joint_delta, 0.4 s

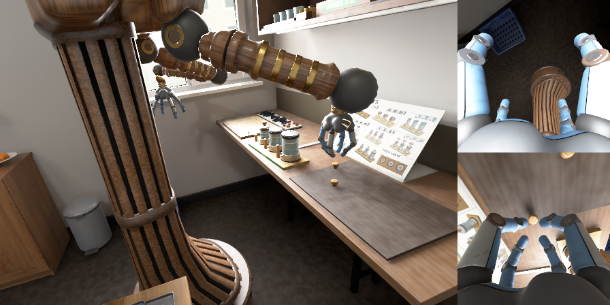R joints 52 68 -98 93 68 -83 -60, 689 -281 91, 0 1 -100, -25 97 1, 42, tips 0 -31 178, 31 -1 178, 0 30 179, -31 0 179. L joints 8 68 92 121 -69 -100 56, 267 686 210, 0 0 -100, 100 7 0, 195, tips 0 110 179, 110 0 179, 0 -110 179, -110 0 179. Torso joints 393. Base. Camera -200 -908 570, 45 80 -39, 84 -52 -12

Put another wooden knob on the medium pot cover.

R499482484478480522469501t500500500i500500500m501500500r500501499 B500500500
